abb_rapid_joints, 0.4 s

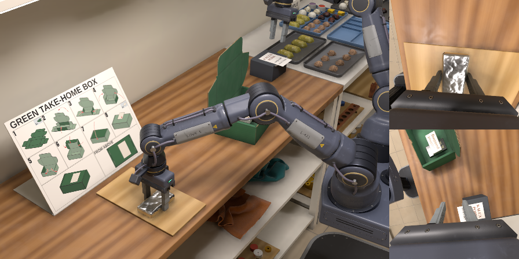R joints 3 30 -7 53 -5 96 -84, 537 -317 218, 0 20 -98, 96 -26 -6, 41. L joints 14 47 -33 53 7 73 47, 541 517 22, 0 0 -100, 99 -10 0, 57. Torso joints 392. Base. Camera -158 1454 1065, 43 -71 -56, -86 -51 -1
T_ROB_R: MoveAbsJ [2.5,29.8,-6.9,53.4,-4.8,95.8,-83.8], vmax, fine, tool0;
T_ROB_R: g_MoveTo 40.5;
T_ROB_L: MoveAbsJ [14.4,47.1,-32.7,52.8,7.5,72.7,47.1], vmax, fine, tool0;
T_ROB_L: g_MoveTo 57.5;
Set_torso [392.5];
Set_base [0.0,0.0,0.0];

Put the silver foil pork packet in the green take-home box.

T_ROB_R: MoveAbsJ [2.6,29.7,-6.9,53.5,-4.8,95.7,-83.8], vmax, fine, tool0;
T_ROB_L: MoveAbsJ [13.1,45.3,-33.0,52.0,6.7,75.7,47.1], vmax, fine, tool0;
T_ROB_L: g_MoveTo 54.5;
Set_base [0.0,-0.1,0.0];
